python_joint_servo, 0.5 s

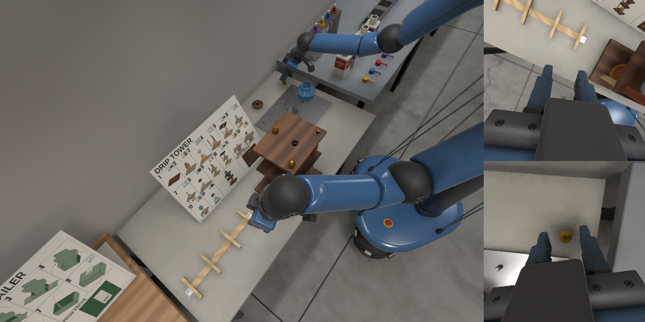R joints 17 30 53 0 -59 -1, 671 -391 47, 39 -11 -91, -27 -96 0, 41. L joints 23 46 75 13 -105 -33, 686 423 323, 33 -9 -94, -26 -97 0, 33. Torso joints 685. Base. Camera 611 629 988, 18 -47 -86, -98 -15 -12
right.servo_j([0.292, 0.528, 0.924, 0.006, -1.033, -0.024])
right.gripper.move(0.041)
left.servo_j([0.405, 0.811, 1.312, 0.224, -1.838, -0.575])
left.gripper.move(0.033)
torso.move(0.685)
base.move(0.000, 0.000, 0.000)

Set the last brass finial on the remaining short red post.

right.servo_j([0.289, 0.566, 0.754, 0.006, -0.903, -0.021])
left.servo_j([0.405, 0.811, 1.314, 0.224, -1.839, -0.575])
